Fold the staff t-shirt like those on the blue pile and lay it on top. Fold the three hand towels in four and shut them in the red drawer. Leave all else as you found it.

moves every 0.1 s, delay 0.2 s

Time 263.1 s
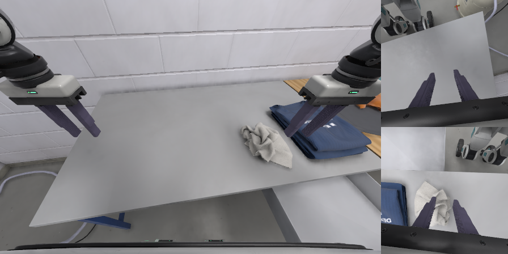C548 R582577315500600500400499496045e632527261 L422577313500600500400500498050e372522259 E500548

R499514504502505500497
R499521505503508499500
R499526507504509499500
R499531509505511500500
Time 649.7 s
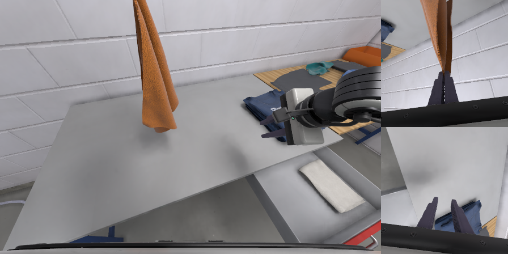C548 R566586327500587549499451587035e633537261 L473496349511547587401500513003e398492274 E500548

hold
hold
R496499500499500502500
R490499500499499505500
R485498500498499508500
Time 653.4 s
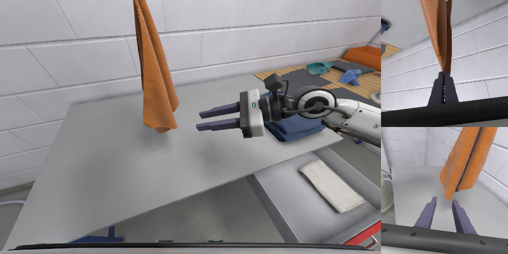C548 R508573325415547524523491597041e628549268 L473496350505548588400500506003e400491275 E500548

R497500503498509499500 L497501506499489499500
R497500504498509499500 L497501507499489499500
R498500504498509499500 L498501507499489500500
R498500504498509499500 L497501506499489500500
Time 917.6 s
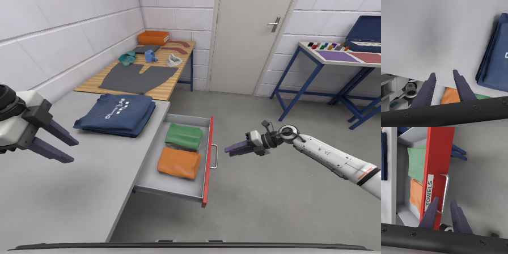C548 R548642337430570512569571489031e621574262 L412584302498600508473491596046e365531240 E500548

R498502501
R496505501
R493508501
R490509501
R488511502
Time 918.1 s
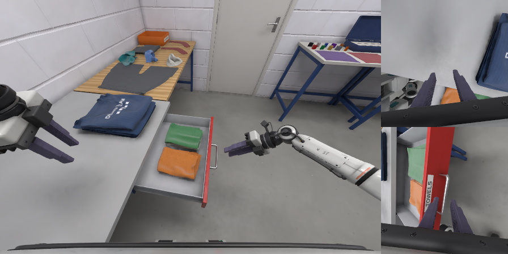C548 R547643338430570512569571489031e620575262 L412584302498600508473492596046e365531240 E500548

R488512503
R487513502
R487513502
R487513502
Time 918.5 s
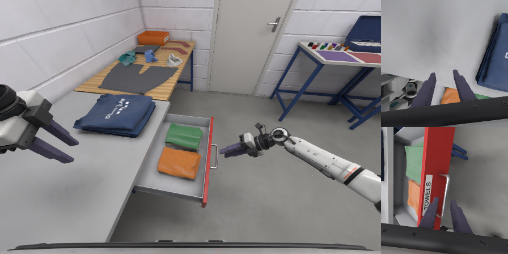C548 R542649338430570512569571489031e616579265 L412584302498600508473492596046e365531240 E500548

R487513503
R489512502
R491509501
R493507501
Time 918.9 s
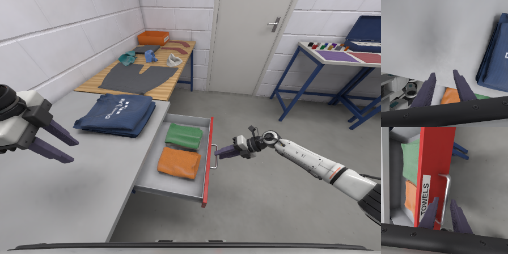C548 R536655339430570512569571489031e611582267 L412584302498600508473491596046e365531240 E500548

R495505501
hold
hold
R500500500
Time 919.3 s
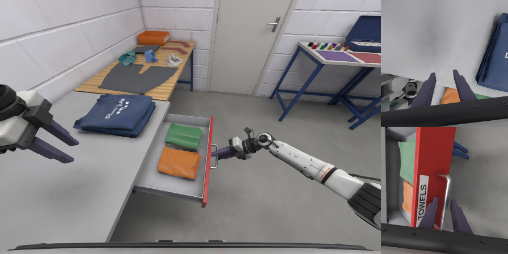C548 R533657340430570512569571489031e610583268 L412584302498600508473491596046e365531240 E500548

hold
R500500500500500500469
hold
hold
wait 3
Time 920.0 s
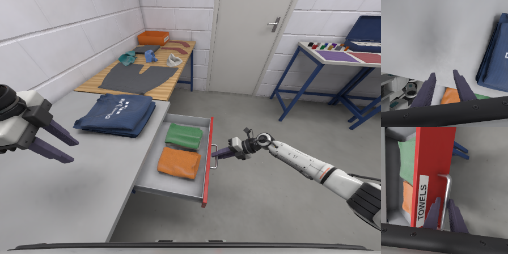C548 R533658340430571512570571489012e610583268 L412584302498600508473492596046e365531240 E500548

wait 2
R497499501
R494499502
R490499502
R487499503
R484499503
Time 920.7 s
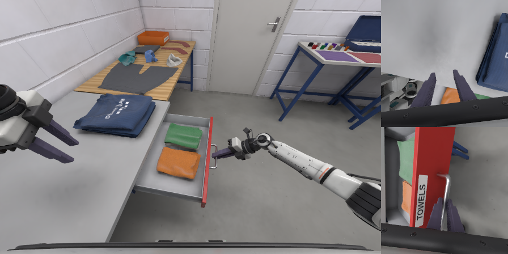C548 R532658340430571512570571489012e608584268 L412584302498600508473491596046e365531240 E500548

R481499504
R479499504
R479499504
R480499504
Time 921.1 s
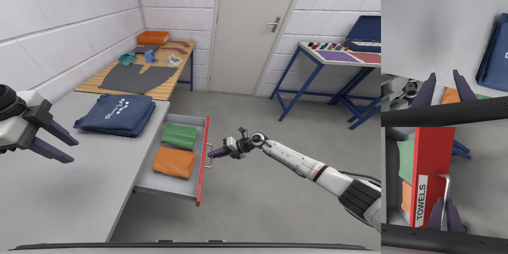C548 R526658341430571512570571489012e606585270 L412584302498600508473491596046e365531240 E500548

R480499504
R480499504
R480499504
R481499504
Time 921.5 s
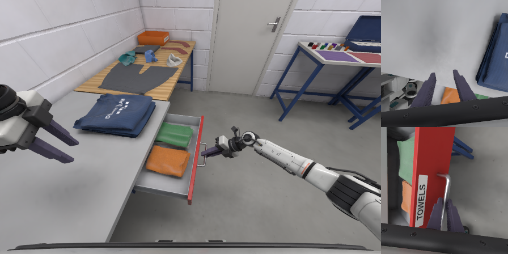C548 R516658342430571512570571489012e600586274 L412584302498600508473491596046e365531240 E500548

R480499504
R480499504
R480499504
R481499504
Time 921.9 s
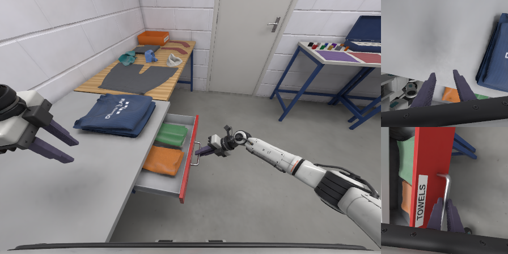C548 R509658344430571512570571489012e596587277 L412584302498600508473491596046e365531240 E500548

R481499504
R480499504
R480499504
R481499504
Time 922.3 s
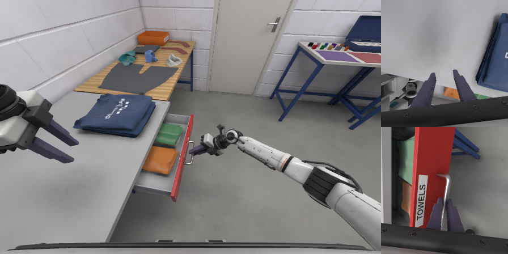C548 R499658345430571512570571489012e588587281 L412584302498600508473491596046e365531240 E500548

R481499504
R480499504
R480499505
R481499504
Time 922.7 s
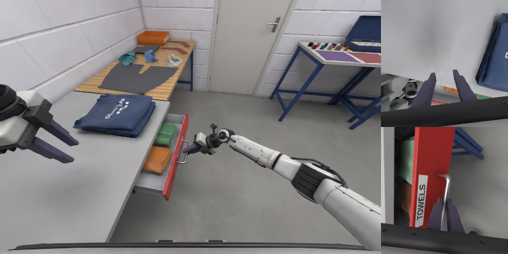C548 R492658346430571511570571489012e583587283 L412584302498600508473491596046e365531240 E500548

R481499504
R481499505
R480499505
R481499505
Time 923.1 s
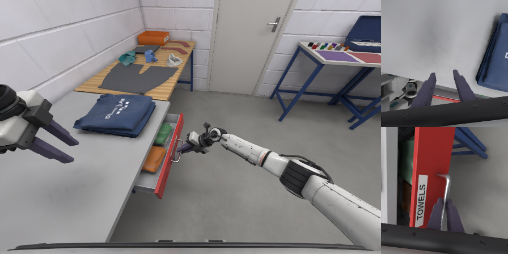C548 R483658348430571511570571489012e576587285 L412584302498600508473491596046e365531240 E500548

R481499505
R481499505
R481499505
R483499504500501500500
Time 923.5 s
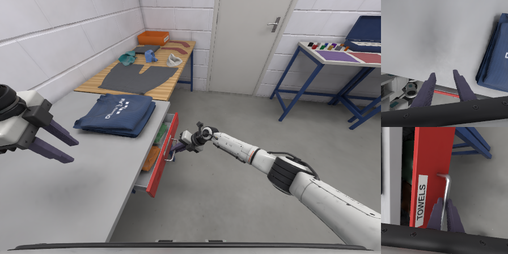C548 R474658349430571511570571489012e567587287 L412584302498600508473491596046e365531240 E500548

R485499504
R488499503
R491499503
R494498502
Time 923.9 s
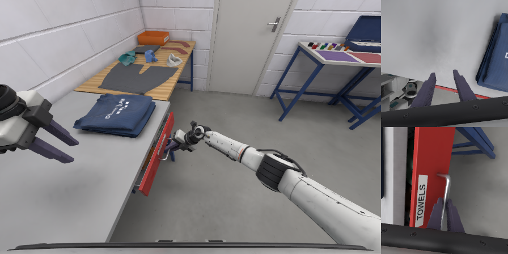C548 R467658350430571511570570489012e559585288 L412584302498600508473491596046e365531240 E500548

hold
hold
hold
R498498502
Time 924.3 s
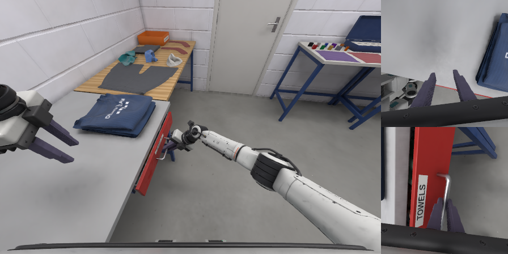C548 R464658351431571511570570489012e556585289 L412584302498600508473492596046e365531240 E500548

R497498502
R496498502
R495498502
R495498502
R495498502
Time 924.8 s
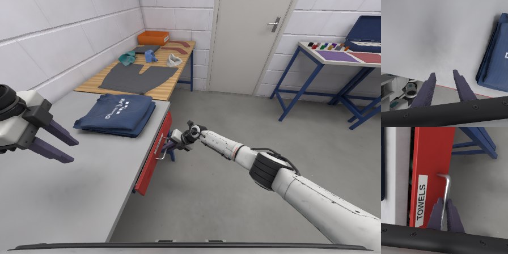C548 R463658351431571511570570489012e555584289 L412584302498600508473492596046e365531240 E500548

R495498502
R495498502
R495498502
R495498502
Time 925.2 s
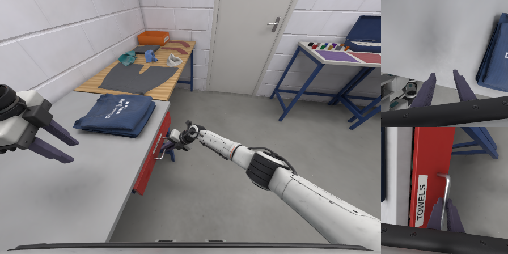C548 R461658351431571511570570489012e552584289 L412584302498600508473492596046e365531240 E500548

R495498502
R495498502
R495498502
R496498502
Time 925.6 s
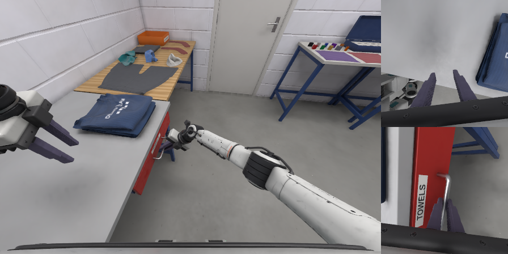C548 R459658352431571511570570489012e550583289 L412584302498600508473492596046e365531240 E500548

R496498502
R497498502
R497498502
R496498502
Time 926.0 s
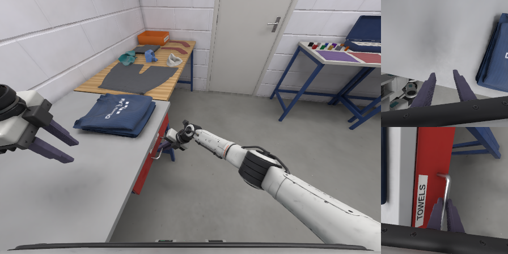C548 R457658352431571511570570489012e546582289 L412584302498600508473492596046e365531240 E500548

R495498502
R500500500500500500500
R500499501
hold
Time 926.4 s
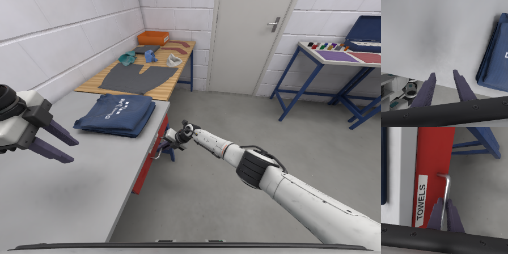C548 R456658352431571511570570489012e545581289 L412584302498600508473491596046e365531240 E500548

hold
hold
hold
R500500500
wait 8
R500500500500500500518
hold
hold
hold
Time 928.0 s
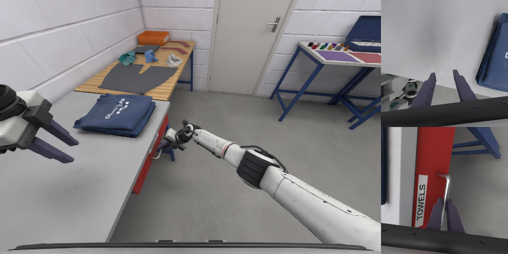C548 R457658352431571511570570489012e545582289 L412584302498600508473492596046e365531240 E500548

hold
hold
hold
hold
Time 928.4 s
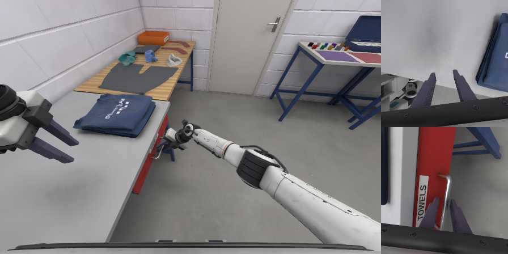C548 R457657352431571511570570489030e545581289 L412584302498600508473492596046e365531240 E500548

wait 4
R504495500
R508490500500501501503
R513486499
R516483497500500500506
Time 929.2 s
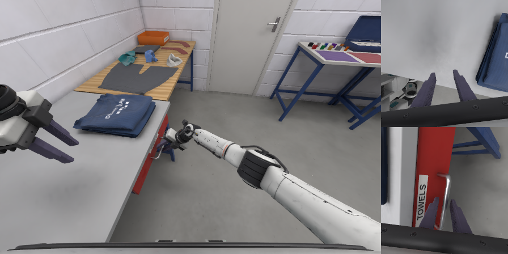C548 R458656352431571511570570489030e550582290 L412584302498600508473492596046e365531240 E500548

R520479496
R522477496500500501507
R523476496
R522476495499499500504
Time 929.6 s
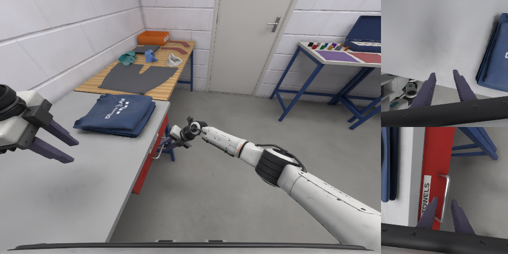C548 R464649351431571512570570489036e561582291 L412584302498600508473492596046e365531240 E500548

R522479495
R524482495
R526484494500500499500
R526484494499500498503
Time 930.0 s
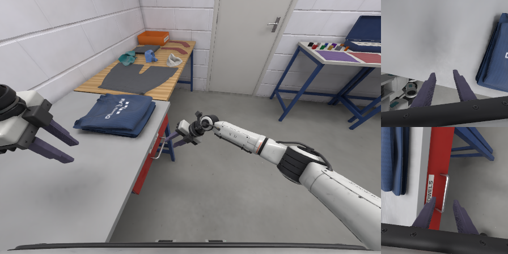C548 R474639349431571512570570489046e576580291 L412584302498600508473492596046e365531240 E500548

R526485493499500497500
R527486493499500497500
R528487492499500498500
R528487492499499498504
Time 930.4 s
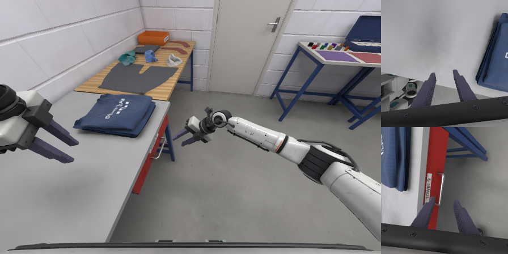C548 R486632347433573512572568488049e588576290 L412584302498600508473492596046e365531240 E500548

R528488491499499497500
R529488491
R530489490499500498500
R530491490499500497504
